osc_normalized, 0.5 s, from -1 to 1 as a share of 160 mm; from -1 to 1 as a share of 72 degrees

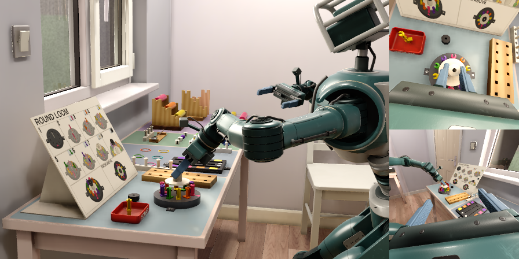R 327 -253 989, 51 86 -7, 83 -47 28, 110. L 507 234 827, 64 1 -77, 2 -100 0, 25. Base. Camera 20 1576 1259, 30 -93 -21, -95 -32 2

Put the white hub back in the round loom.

[0.000, 0.000, 0.000, 0.000, 0.000, 0.000, -1.00, 0.000, -0.001, -0.180, 0.000, 0.000, 0.000, 0.72, 0.000, 0.000, 0.000]
